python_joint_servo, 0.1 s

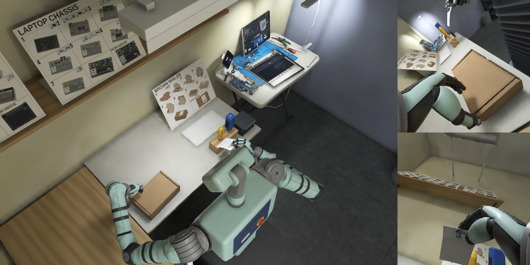R joints -41 35 16 128 -10 37 56, 304 -335 220, 79 54 -30, 44 -15 88, 0, tips 12 38 103, 18 43 104, 4 47 105. L joints 39 38 -16 94 109 -113 -12, 488 203 125, -1 10 -99, -13 99 10, 58, tips 13 -4 104, 17 -75 105, 4 -75 105. Torso joints 249. Base. Camera -202 456 1597, 41 -42 -81, -71 -71 1
right.servo_j([-0.714, 0.610, 0.274, 2.236, -0.180, 0.650, 0.980])
right.gripper.move(0.000)
right.move_thumb(0.012, 0.038, 0.103)
right.move_index(0.018, 0.043, 0.104)
right.move_middle(0.004, 0.047, 0.105)
left.servo_j([0.687, 0.665, -0.282, 1.643, 1.899, -1.967, -0.201])
left.gripper.move(0.058)
left.move_thumb(0.013, -0.004, 0.104)
left.move_index(0.017, -0.075, 0.105)
left.move_middle(0.004, -0.075, 0.105)
torso.move(0.249)
base.move(0.000, 0.000, 0.000)

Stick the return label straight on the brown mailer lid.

right.servo_j([-0.695, 0.533, 0.126, 2.348, -0.224, 0.543, 0.914])
right.move_thumb(0.021, 0.072, 0.078)
right.move_index(0.015, 0.020, 0.089)
right.move_middle(0.004, 0.032, 0.097)
left.gripper.move(0.059)
